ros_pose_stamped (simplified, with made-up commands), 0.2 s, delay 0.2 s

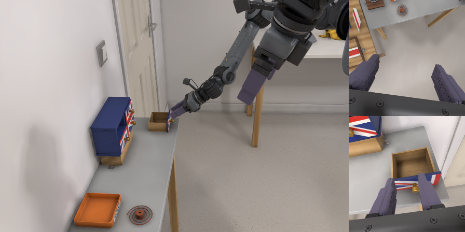R 446 -629 82, 71 -40 -57, -49 -87 0, 40. L 550 67 545, 15 -34 -93, -83 -55 7, 94. Base. Camera 904 517 819, -32 -79 -52, -92 40 -5
right_pose: {position: {x: 0.4460, y: -0.6286, z: 0.0824}, orientation: {x: 0.858, y: -0.228, z: 0.446, w: 0.116}}
right_gripper: {position: 0.0397}
left_pose: {position: {x: 0.5501, y: 0.0670, z: 0.5449}, orientation: {x: 0.868, y: -0.459, z: 0.151, w: 0.119}}
left_gripper: {position: 0.0940}
base: {forward: 0.0000, left: 0.0000, turn_left: 0.000}

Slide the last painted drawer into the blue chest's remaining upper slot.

right_pose: {position: {x: 0.4360, y: -0.6357, z: 0.0525}, orientation: {x: 0.860, y: -0.227, z: 0.441, w: 0.118}}
left_pose: {position: {x: 0.5503, y: 0.0672, z: 0.5450}, orientation: {x: 0.868, y: -0.459, z: 0.151, w: 0.118}}
base: {forward: 0.0001, left: 0.0000, turn_left: 0.000}
